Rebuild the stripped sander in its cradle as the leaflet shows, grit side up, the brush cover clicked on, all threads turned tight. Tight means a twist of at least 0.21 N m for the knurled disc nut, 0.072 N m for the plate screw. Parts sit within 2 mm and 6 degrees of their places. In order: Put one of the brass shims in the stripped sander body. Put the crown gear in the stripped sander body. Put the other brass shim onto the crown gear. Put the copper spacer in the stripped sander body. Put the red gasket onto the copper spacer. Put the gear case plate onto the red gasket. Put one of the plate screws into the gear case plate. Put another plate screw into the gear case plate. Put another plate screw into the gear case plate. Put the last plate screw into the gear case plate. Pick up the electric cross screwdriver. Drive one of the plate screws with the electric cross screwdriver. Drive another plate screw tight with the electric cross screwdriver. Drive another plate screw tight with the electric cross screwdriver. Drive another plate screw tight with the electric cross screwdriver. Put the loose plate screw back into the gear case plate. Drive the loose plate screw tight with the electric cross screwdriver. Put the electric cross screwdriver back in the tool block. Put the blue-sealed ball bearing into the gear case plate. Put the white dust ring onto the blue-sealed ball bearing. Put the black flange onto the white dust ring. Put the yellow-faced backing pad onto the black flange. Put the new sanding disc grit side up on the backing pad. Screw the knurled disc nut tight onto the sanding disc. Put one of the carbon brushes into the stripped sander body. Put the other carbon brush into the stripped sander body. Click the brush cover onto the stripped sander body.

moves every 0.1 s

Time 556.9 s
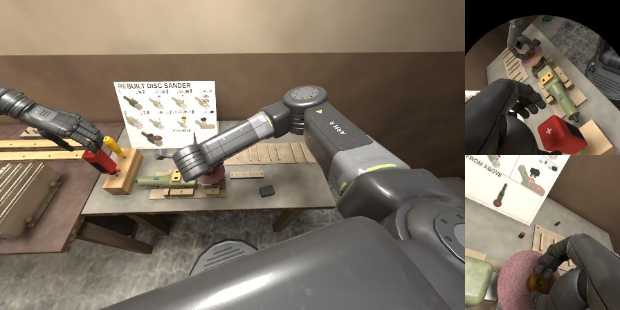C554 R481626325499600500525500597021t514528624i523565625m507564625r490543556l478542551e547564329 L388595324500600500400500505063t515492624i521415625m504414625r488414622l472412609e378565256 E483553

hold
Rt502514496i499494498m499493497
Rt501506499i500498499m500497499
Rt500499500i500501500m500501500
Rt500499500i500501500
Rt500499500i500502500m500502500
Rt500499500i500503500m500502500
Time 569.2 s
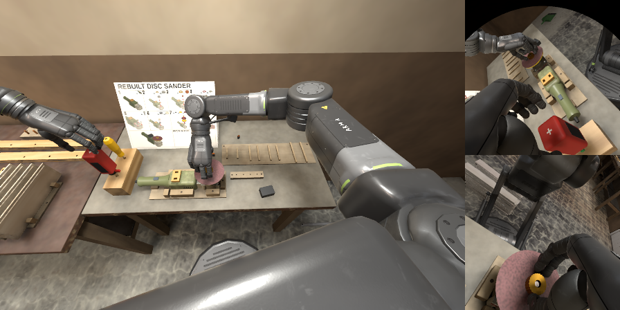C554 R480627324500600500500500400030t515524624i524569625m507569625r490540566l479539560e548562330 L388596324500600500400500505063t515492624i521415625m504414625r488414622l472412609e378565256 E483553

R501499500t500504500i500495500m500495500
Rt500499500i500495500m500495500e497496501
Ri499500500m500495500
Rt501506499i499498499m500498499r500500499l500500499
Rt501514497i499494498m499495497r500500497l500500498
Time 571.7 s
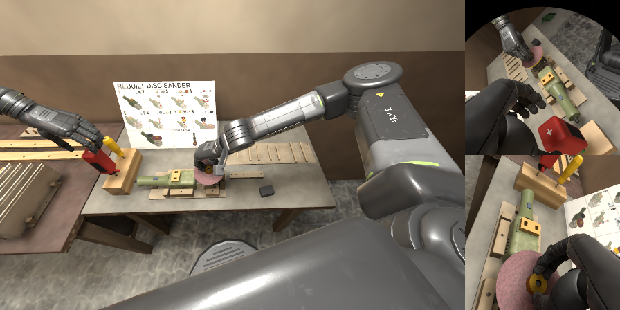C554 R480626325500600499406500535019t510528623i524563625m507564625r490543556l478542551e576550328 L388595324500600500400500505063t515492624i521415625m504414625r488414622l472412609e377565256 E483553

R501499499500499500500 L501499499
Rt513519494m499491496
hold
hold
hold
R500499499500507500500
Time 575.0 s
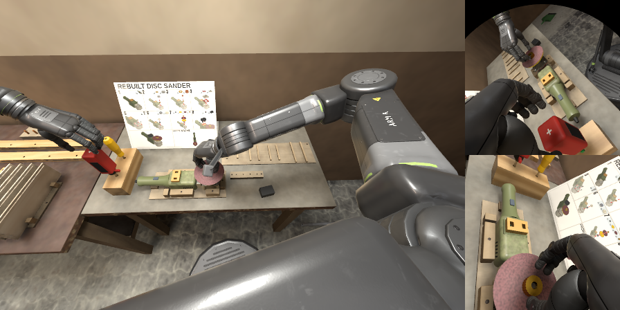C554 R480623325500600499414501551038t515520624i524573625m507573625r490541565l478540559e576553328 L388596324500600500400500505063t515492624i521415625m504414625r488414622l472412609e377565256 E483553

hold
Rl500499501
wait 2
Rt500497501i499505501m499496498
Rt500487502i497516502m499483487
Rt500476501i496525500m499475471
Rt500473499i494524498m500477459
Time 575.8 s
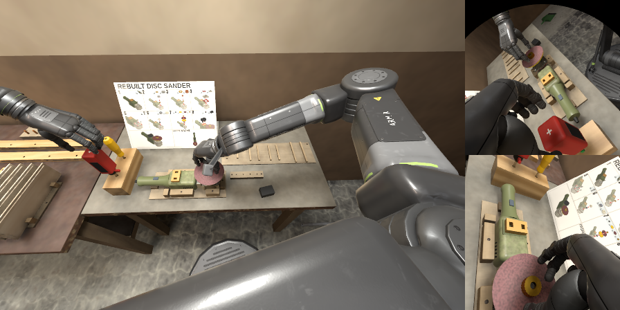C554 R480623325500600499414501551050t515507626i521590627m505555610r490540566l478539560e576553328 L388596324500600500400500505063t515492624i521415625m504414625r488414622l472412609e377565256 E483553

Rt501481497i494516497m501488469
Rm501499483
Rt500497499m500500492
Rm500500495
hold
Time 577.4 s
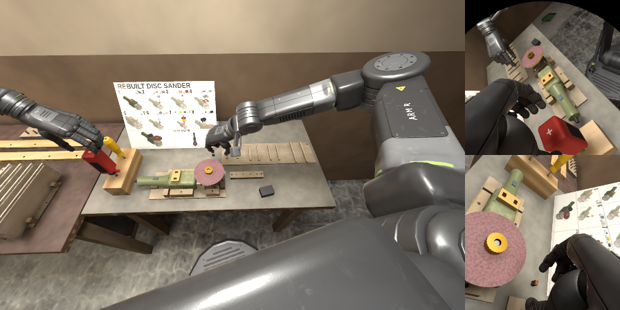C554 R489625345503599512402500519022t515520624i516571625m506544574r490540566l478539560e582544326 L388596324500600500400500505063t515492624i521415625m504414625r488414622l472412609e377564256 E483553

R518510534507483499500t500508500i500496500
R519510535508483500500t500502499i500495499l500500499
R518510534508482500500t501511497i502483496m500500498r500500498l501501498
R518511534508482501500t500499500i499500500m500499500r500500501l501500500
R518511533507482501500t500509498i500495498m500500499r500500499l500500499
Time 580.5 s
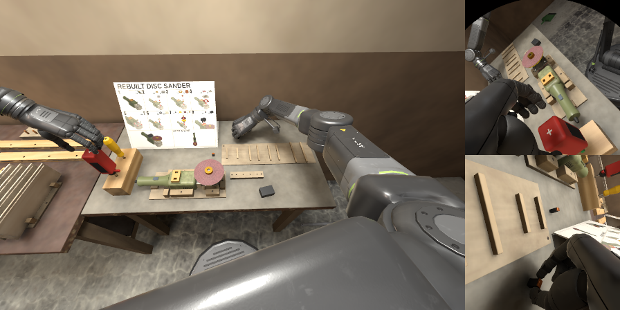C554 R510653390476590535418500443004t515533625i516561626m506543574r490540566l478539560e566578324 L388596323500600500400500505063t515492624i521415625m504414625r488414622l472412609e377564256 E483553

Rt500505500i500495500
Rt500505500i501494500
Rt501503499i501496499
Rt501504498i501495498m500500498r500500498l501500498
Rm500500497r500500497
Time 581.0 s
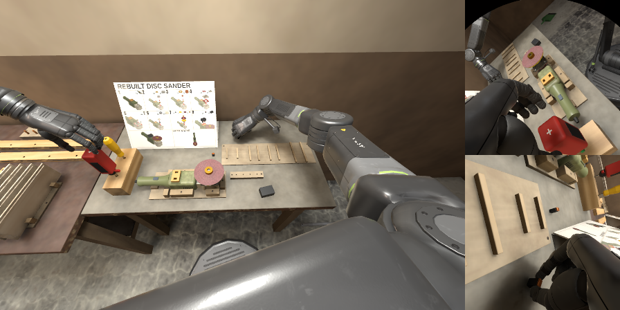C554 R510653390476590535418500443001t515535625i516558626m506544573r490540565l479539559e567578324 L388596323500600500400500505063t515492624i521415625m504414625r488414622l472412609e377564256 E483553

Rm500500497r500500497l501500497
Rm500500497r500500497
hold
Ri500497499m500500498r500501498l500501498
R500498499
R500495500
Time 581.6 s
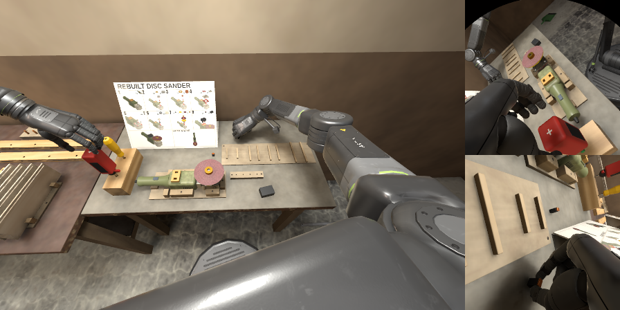C554 R510653390476590535418500443001t515535624i516558626m506544569r490541561l479540555e566578324 L388596323500600500400500505063t515492624i521415625m504414625r488414622l472412609e377564256 E483553

R499490499
R495482493500501500500
R487476485500502500500
R476474474500504500500
R466478463500505500500e522481500
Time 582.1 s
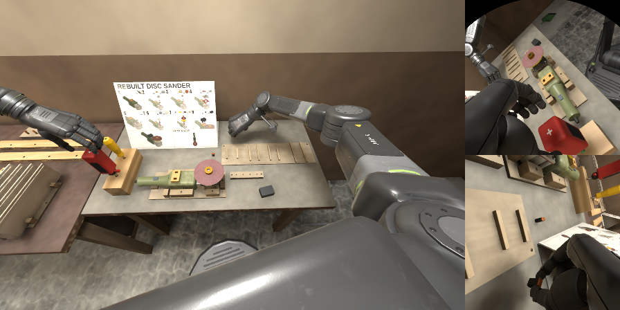C554 R505645385477590536416501445001t515535624i516558626m506544569r490541561l479540555e574573324 L388596323500600500400500505063t515492624i521415625m504414625r488414622l472412609e377564256 E483553

R460481457500505500500e514481502
R458483455500506501500e507478504
R458483456499506501500
R458483456499507501500
R458483457500508500500
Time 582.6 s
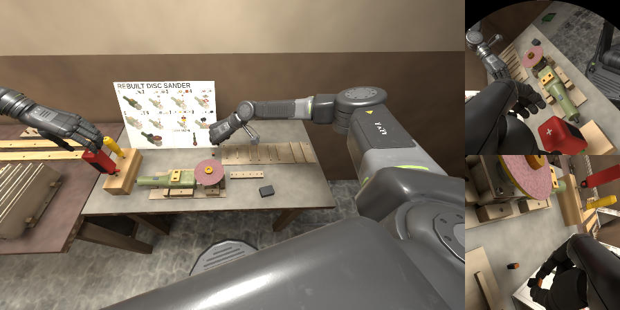C554 R485637366481591538411500454001t515535624i516558626m506544569r490541561l479540555e577563326 L388595324500600500400500505063t515492624i521415625m504414625r488414622l472412609e377564256 E483553

R458484457500509500500e468455513
R465486463500509500500e463452511
R472488469499508501500e465463507
R476490472499508501500e479486503
R474489469499509500500e490516501
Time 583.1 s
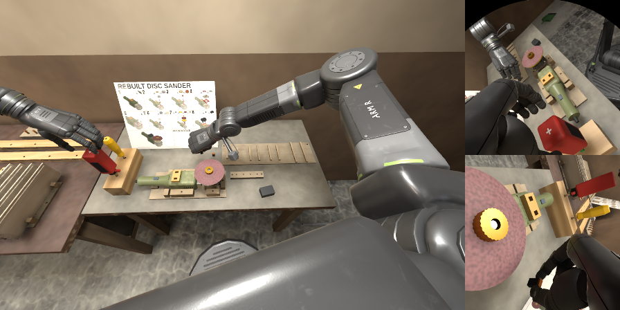C554 R468631348486591540406500467001t515535624i516558626m506544569r490541561l479540555e564545330 L388596324500600500400500505063t515492624i521415625m504414625r488414622l472412609e378564256 E483553

R467487464499512500500
R462483462500515500500
R458482459500518501500
R461485463501518501500
R469493469500517501500
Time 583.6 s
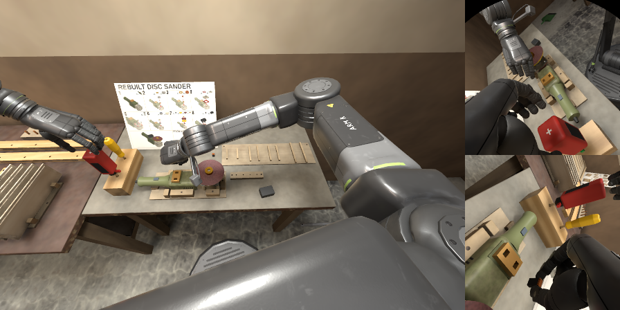C554 R452625332495591542401500489001t515535624i516558626m506544569r490541561l479540555e552560330 L388596324500600500400500505063t515492624i521415625m504414625r488414622l472412609e377565256 E483553

R482500480500512500500
R493501490
R500500498501502501500
R502499500
hold
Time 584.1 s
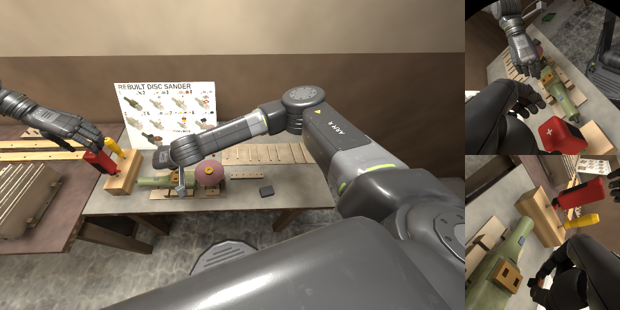C554 R447626327500591542400500500001t515535624i516558626m506544569r490541561l479540555e546564329 L389596324500600500400500505063t515492624i521415625m504414625r488414622l472412609e377565256 E483553

hold
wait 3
R502499499
hold
hold
hold
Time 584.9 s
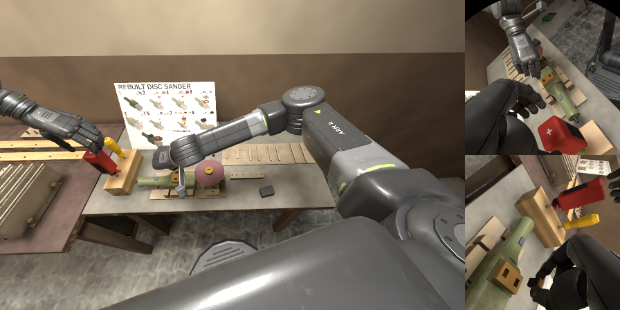C554 R447626327499591542400500500001t515535624i516558626m506544569r490541561l479540555e546564329 L389596324500600500400500505063t515492624i521415625m504414625r488414622l472412609e377565256 E483553

R502507499
R502515499e497507499
R503517499
R502512500
R501505499
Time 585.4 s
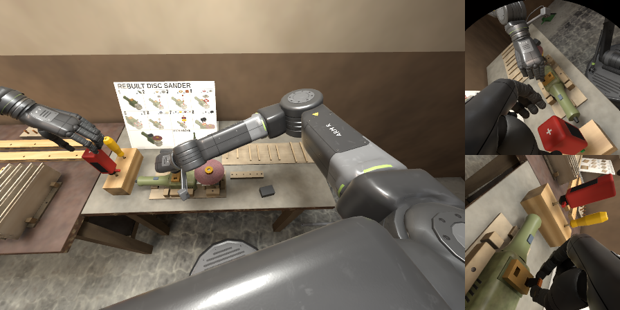C554 R448631327500591542400500500001t515535624i516558626m506544569r490541561l479540555e546566329 L389596324500600500400500505063t515492624i521415625m504414625r488414622l472412609e377564256 E483553

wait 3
R501499500
hold
R501501500
R501503500
hold
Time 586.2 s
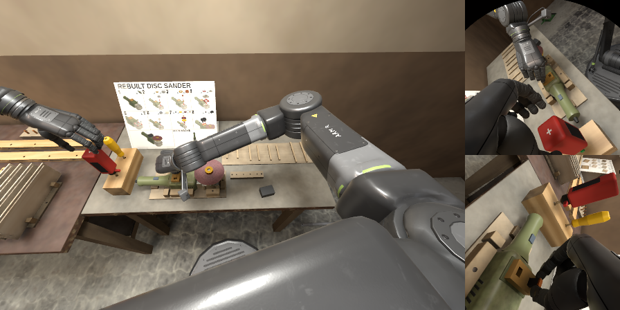C554 R448632327499591542400500500001t515535624i516558626m506544569r490541561l479540555e545567329 L389596324500600500400500505063t515492624i521415625m504414625r488414622l472412609e377564256 E483553

hold
Ri501495498m500500499
hold
hold
R501501499
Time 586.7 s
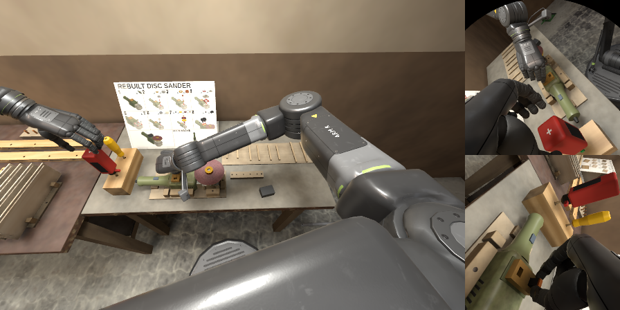C554 R447632327499591542400500500001t515535624i516558625m506544568r490541561l479540555e545567329 L389596324500600500400500505063t515492624i521415625m504414625r488414622l472412609e377564256 E483553

R501503499
R501503499
hold
hold
Rt500503499i500497499
Rt500501500i500499500
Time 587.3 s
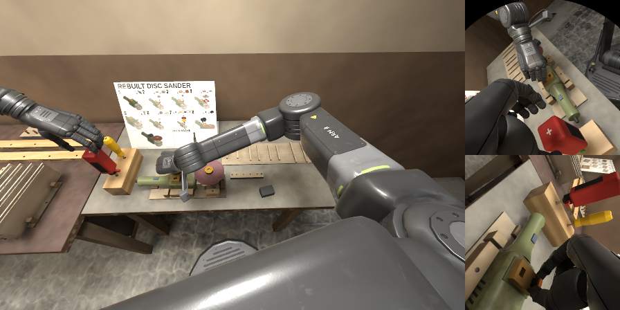C554 R447633327499591542400499500001t515534624i516558625m506544568r490541561l479540555e545568328 L389596324500600500400500505063t515492624i521415625m504414625r488414622l472412609e377564256 E483553

Rt500499500i500501500
Rt500499500i500502500
Rt500498500i500503500
Rt500498500i500503500
hold
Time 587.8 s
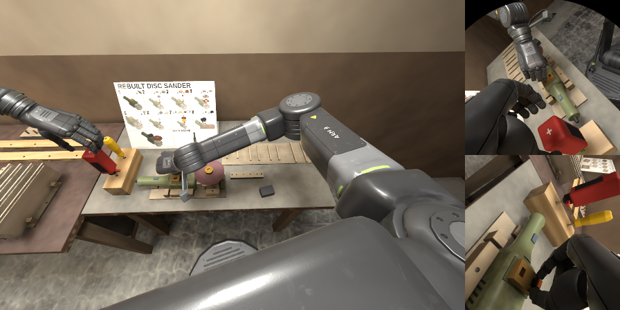C554 R447633327499591542400499500005t515532624i516559625m506544568r490541561l479540555e545568328 L389596324500600500400500505063t515492624i521415625m504414625r488414622l472412609e377564256 E483553

Ri499503501
hold
Ri499503501
Rm500500502r500500501l500500501
Ri500501500r500500502l500500502
Rt500499500m500500502
Rm500500502r500500502l500500502
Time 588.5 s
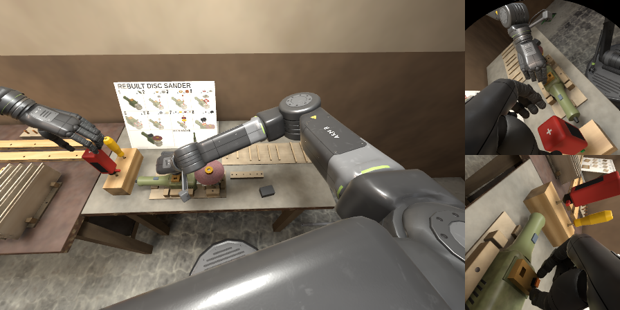C554 R447633327499591542400500500007t515531624i515563626m506544570r490541563l479540556e545568328 L389596324500600500400500505063t515492624i521415625m504414625r488414622l472412609e377564256 E483553

R504495502t500496500i499503500m500500502r500500502
R509488508m500500502l500500502
R518488518i500502500m500500502r500500502
R527497527m500500502l500499501
R534506534500499500500r500499501
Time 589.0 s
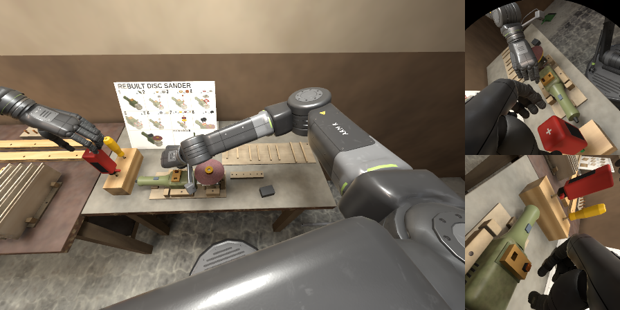C554 R453631333499591542400500500012t515527624i515566626m507544573r490541565l478540559e552565330 L389596324500600500400500505063t515492624i521415625m504414625r488414622l472412609e378564256 E483553

R537510538
R537510538l501500501e531490500
R537510538
R537509538
R537508538500499500500
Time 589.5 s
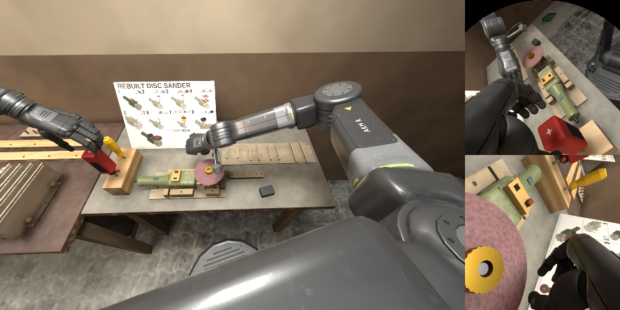C554 R470635351499591542400500499012t515527624i515566626m507544574r490540566l479539560e567561329 L388595324500600500400500505063t515492624i521415625m504414625r488414622l472412609e377564256 E483553

R532512532
R523517522
R512518510
R505511503
R501502500
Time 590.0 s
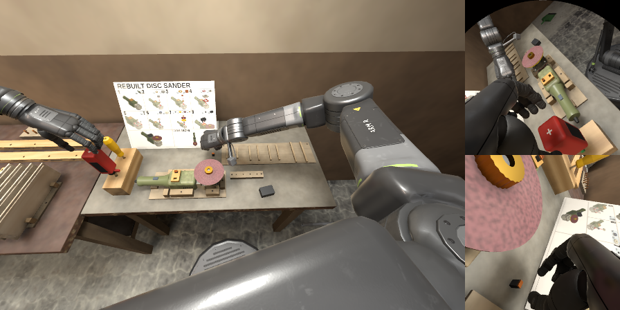C554 R479642360499591542400500498012t515527624i515566626m507544574r490540566l479539560e571561328 L388595323500600500400500505063t515492624i521415625m504414625r488414622l472412609e377564256 E483553

hold
R501499499
R501500500500501500500
R500503502500506500500
R500508503500511500500
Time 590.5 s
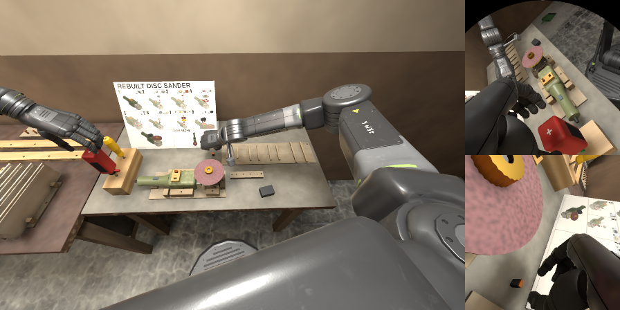C554 R479643361501591542400500502012t515527624i515566626m507544574r490540566l479539560e571563328 L388595324500600500400500505063t515492624i521415625m504414625r488414622l472412609e377564256 E483553

R500515502500510500500
R501520501
R501520499
R501517499
R500509499500500500500
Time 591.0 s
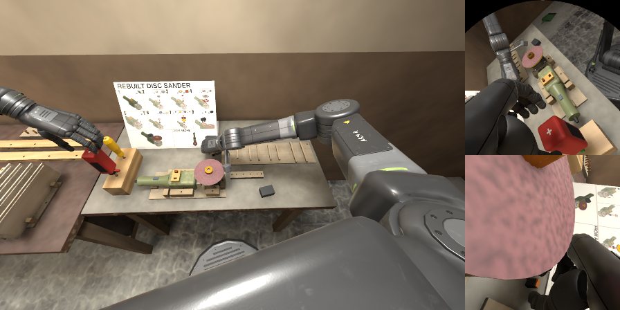C554 R479652361504591542400500509012t515527624i515566626m507544574r490540566l479539560e570571326 L388595324500600500400500505063t515492624i521415625m504414625r488414622l472412609e377564256 E483553

R501504500
hold
R501499499
hold
Rt500505500i500494500
hold
Rt500505500i500494500
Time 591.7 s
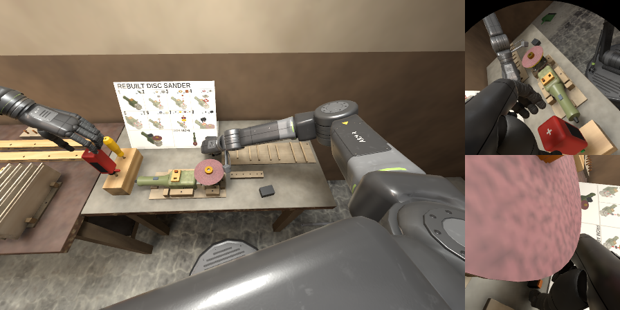C554 R479653362504591542400500509009t515529624i515563626m507544574r490540566l479539560e569572326 L388595324500600500400500505063t515492624i521415625m504414625r488414622l472412609e377564256 E483553

Rt500505500i501493500
Rt500504500i501494500
Rt500502500i501494500
Rt501504499i501494498r500500499l500500499
Rt501505498m500500497r500500498l500500497
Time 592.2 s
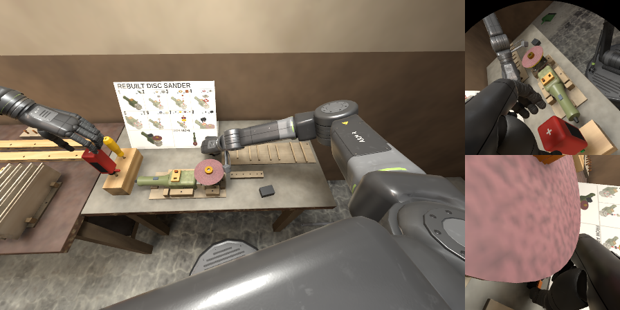C554 R479652362504591542400500509002t515533625i516556627m507544574r490540566l479539560e569572326 L388595324500600500400500505063t515492624i521415625m504414625r488414622l472412609e377564256 E483553

Ri501496498r500500497
Rm500500497l500500497
Rm500500497r500501498
hold
hold
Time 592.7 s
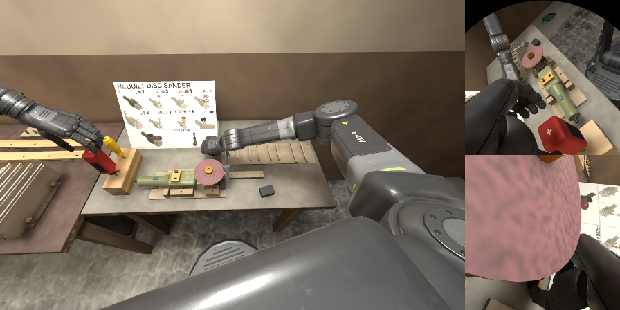C554 R479653362504591542400500509001t515534624i516557626m507544569r491541562l479540556e569572326 L388595324500600500400500505063t515492624i521415625m504414625r488414622l472412609e377564256 E483553

R501495499r499501499l500501499
R501490499
R498480496
R494471490e501483504
R487464481500499500500e497481505
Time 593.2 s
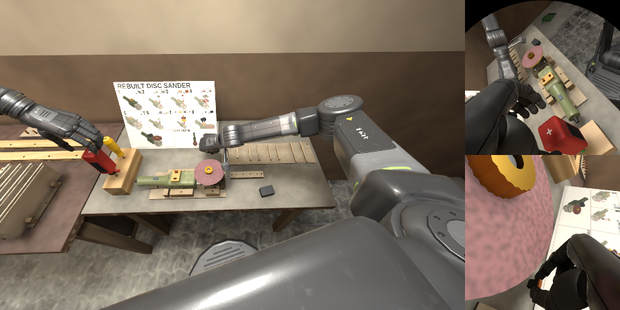C554 R477645359504591542400500509001t515534624i516557626m507544569r490541561l478541555e570569327 L388595324500600500400500505063t515492624i521415625m504414625r488414622l472412609e377564256 E483553

R481462473e494483505
R476463467500499500500e489487505
R475464465500499500500e485488505
R474467464500498500500e480488505
R473471462e476489505
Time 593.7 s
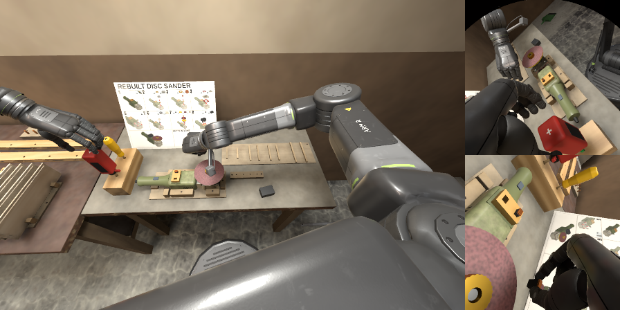C554 R466629344503591542400500507001t515534624i516557626m507544569r490541561l478541555e565562329 L388596324500600500400500505063t515492624i521415625m504414625r488414622l472412609e377564256 E483553

R471477459500498500500e472494504
R470484458500497500500
R469491457500496500500
R470496457500496500500
R475501464500496500500
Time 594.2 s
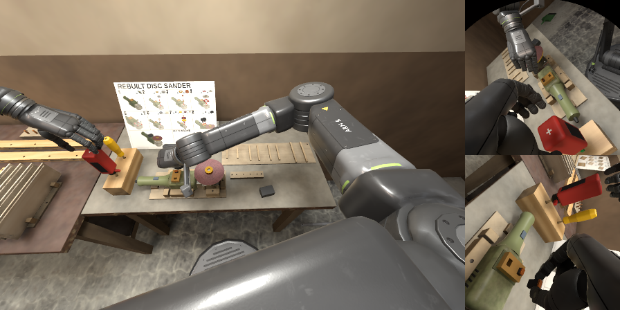C554 R451623325501591542400500501001t515534624i516557626m507544569r490541561l478541555e550562330 L388596324500600500400500505063t515492624i521415625m504414625r488414622l472412609e377564256 E483553

R483505474500497500500
R492505487
R498502494500499501500
hold
hold
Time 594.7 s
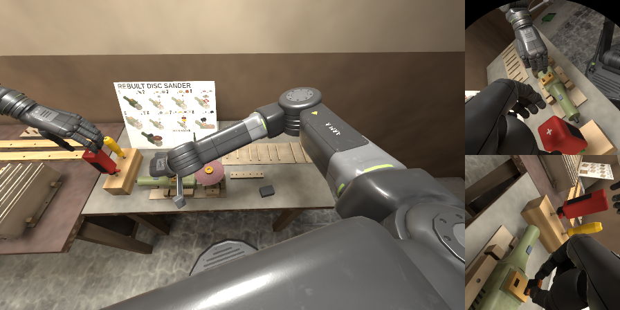C554 R447625320500591542400500499001t515534624i516557626m507544569r490541561l478541555e544565329 L389596324500600500400500505063t515492624i521415625m504414625r488414622l472412609e377564256 E483553

Rt502504499r500500499
R501503499
R501511499
R502516499
R502514499
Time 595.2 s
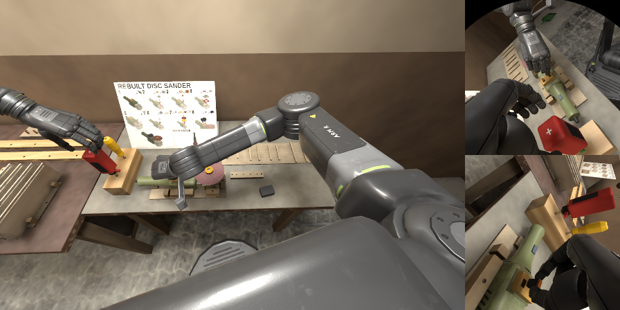C554 R448629320499591542400500499002t516533624i516557626m507544569r490541560l478541555e544568328 L389596324500600500400500505063t515492624i521415625m504414625r488414622l472412609e378564256 E483553

R502509499e498503499
hold
hold
hold
R500498500
R500499501
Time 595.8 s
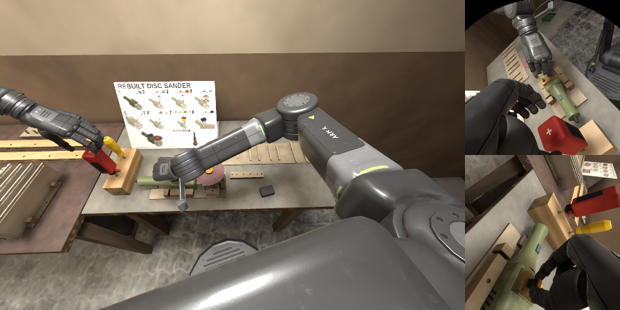C554 R447631320499591542400500499002t516533624i516557626m507544569r490541560l478541555e544568328 L389596324500600500400500505063t515492624i521415625m504414625r488414622l472412609e377564256 E483553

R500501501
R501503500t499504499
R501502499
hold
hold
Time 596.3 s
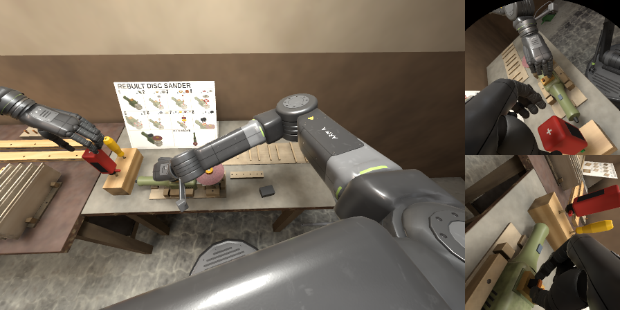C554 R447632320499591542400500499002t515533624i516557626m507544569r490541560l478541555e544569328 L389596324500600500400500505063t515492624i521415625m504414625r488414622l472412609e378564256 E483553

R501501499
R501503499
R501503499
hold
hold
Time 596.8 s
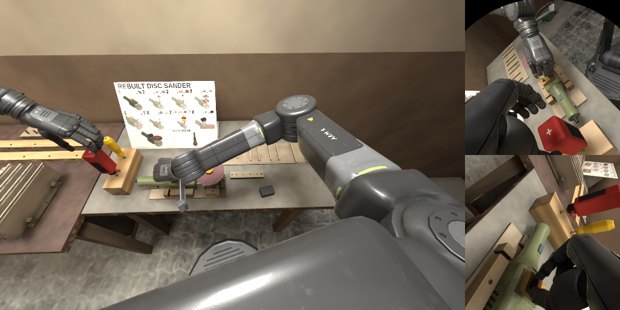C554 R447633320499591542400500499002t515533624i516557626m507544569r490541560l478541555e543570328 L389596324500600500400500505063t515492624i521415625m504414625r488414622l472412609e377564256 E483553

Rt501502499i500498499
Rt501500500i501500500
Rt500499500i500501500
Rt500499500i500502500
Rt500498500i500503500
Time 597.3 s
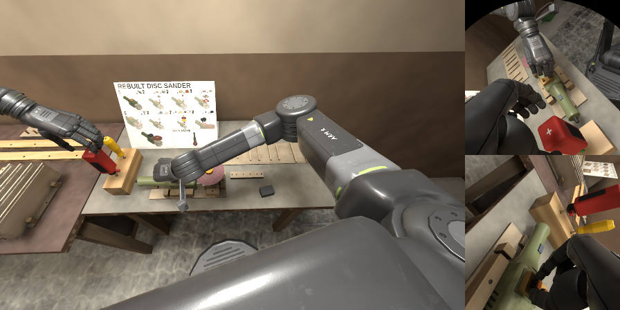C554 R447633320499591542400500499004t515531624i516557626m507544569r490541560l478541555e543570328 L389596324500600500400500505063t515492624i521415625m504414625r488414622l472412609e377564256 E483553

Rt500497500i500504500
Rt500497500i499506501
Rt500499500i499506501
Rt500501500i499506501
R501499500t500502500i499503500m500500502r500500502l500500502
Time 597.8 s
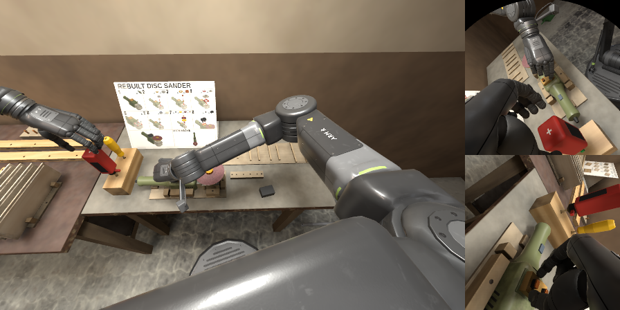C554 R447633320500591542400500499009t515529624i516564626m507544569r490541561l478541555e543570328 L389596324500600500400500505063t515492624i521415625m504414625r488414622l472412609e378564256 E483553

R501497500i500501499r500499503
R501493500i500499499m500500502r500499504
R501490500m500500502l500500502
R502489499m500500502r500500502
R502492499m499500502
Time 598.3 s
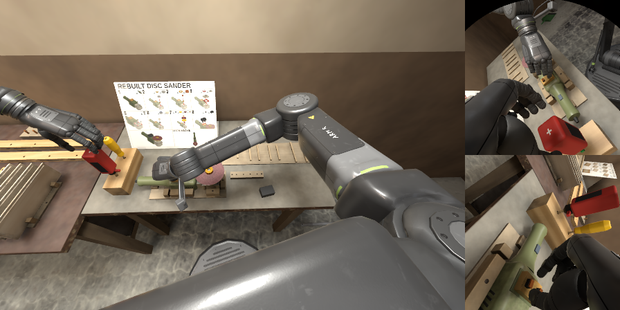C554 R447630320499591542400500499008t515530624i516563625m507544572r490540565l478540558e544568328 L389596324500600500400500505063t515492624i521415625m504414625r488414622l472412609e377564256 E483553

R501495499m499500502r500500501l501499501
Rm500500502
hold
Rl500499501
hold
Rt500496501i500506502m499500504
Rt499483503i500520503m499505523
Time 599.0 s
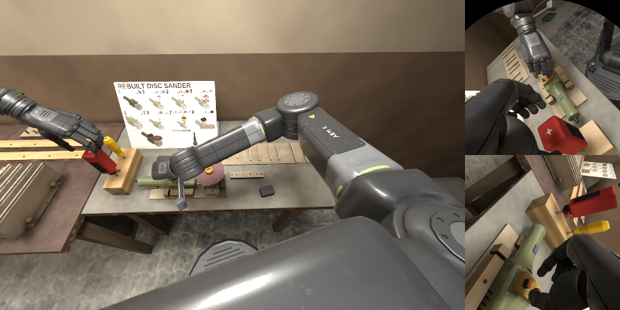C554 R447630320499591542400500499009t515530625i516565626m506543575r490540566l478539560e544568328 L389596324500600500400500505063t515492624i521415625m504414625r488414622l472412609e377564256 E483553

Rt500468501i502529501m498528543
Rt500465498i506532498m498552543
Rt501474496i508523496m500548525
Rt500487497m503535506
Rm502517500
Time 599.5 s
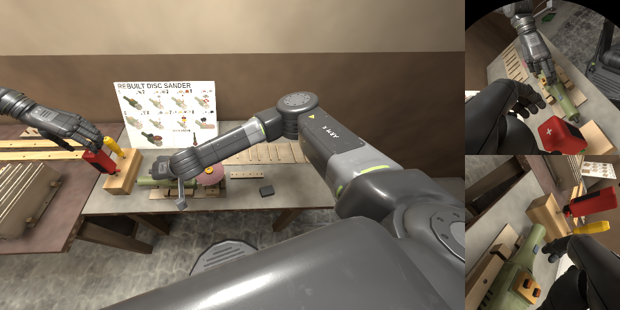C554 R447630320499591542400500499096t515489623i524605624m505601625r490540566l478539560e544568328 L389596324500600500400500505063t515492624i521415625m504414625r488414622l472412609e377564256 E483553

hold
R502498501t500503501i500494501m501496500
R504491509t500509501i500488501m500488500
R507485520t500511501i500486501m500488500
R512486537t500512500i500488500m500488500
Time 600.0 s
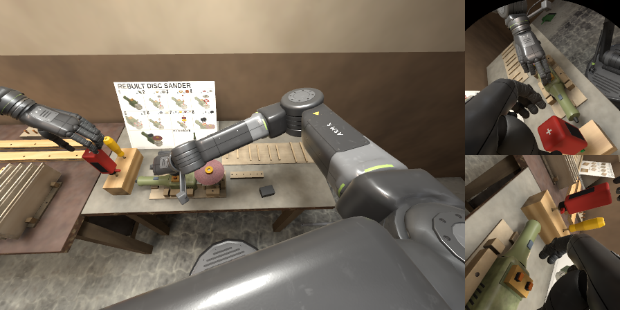C554 R449627325499591542400500499079t515498625i524592626m506593625r490540566l478539560e545566329 L389596324500600500400500505063t515492624i521415625m504414625r488414622l472412609e378564256 E483553

R515492549t500511500i500489500m500488500
R518498557t500512500i500489500m500488500e522483504
R520500557500501500500t500511500i500496500m500495500
R526501554499503500500t500504500i500496500m500496500
R532501548498506500500t500503500i500498500
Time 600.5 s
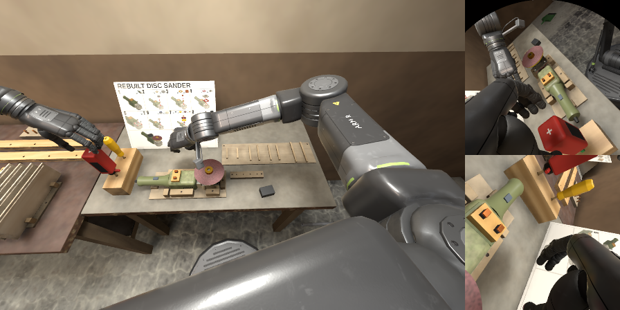C554 R456626348500591542400500500053t515513624i524581626m506581625r490540566l478539560e555559330 L389595324500600500400500505063t515492624i521415625m504414625r488414622l472412609e377564256 E483553

R542500540497510501500t500504500i500496500m500496500l501500499
R549500529496513501500t500501500i500499500m500499500l501500500
R556500515495517501500t500501500e544499493
R558500502494519501500i500501500e545501490
R557501490494522501500e546504487
